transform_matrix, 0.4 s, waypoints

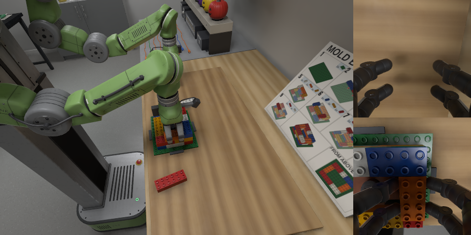R 426 -167 874, 0 0 -100, 8 -100 0, 29, tips 18 -22 145, 18 24 146, -18 23 146, -18 -22 145. L 457 213 869, 0 0 -100, -6 100 0, 49, tips 19 33 146, 18 -33 147, -18 -33 147, -18 33 146. Base. Camera 439 -561 1356, 1 70 -72, 99 -10 -9
right matrix: 0.997 0.078 -0.002 0.426 0.078 -0.997 -0.002 -0.167 -0.003 0.002 -1.000 0.874; gripper: 0.029; thumb: 0.018 -0.022 0.145; index: 0.018 0.024 0.146; middle: -0.018 0.023 0.146; ring: -0.018 -0.022 0.145
left matrix: -0.998 -0.060 0.000 0.457 -0.060 0.998 0.001 0.213 0.000 0.001 -1.000 0.869; gripper: 0.049; thumb: 0.019 0.033 0.146; index: 0.018 -0.033 0.147; middle: -0.018 -0.033 0.147; ring: -0.018 0.033 0.146
base: 0.000 0.000 0.000

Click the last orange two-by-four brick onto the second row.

right matrix: 0.999 0.052 -0.004 0.428 0.052 -0.999 -0.003 -0.163 -0.004 0.002 -1.000 0.896; gripper: 0.058; thumb: 0.018 -0.040 0.146; index: 0.018 0.040 0.146; middle: -0.018 0.040 0.146; ring: -0.018 -0.039 0.146
left matrix: -0.998 -0.060 0.000 0.458 -0.060 0.998 0.001 0.213 0.000 0.001 -1.000 0.869; thumb: 0.019 0.032 0.146; middle: -0.018 -0.034 0.146; ring: -0.018 0.034 0.146
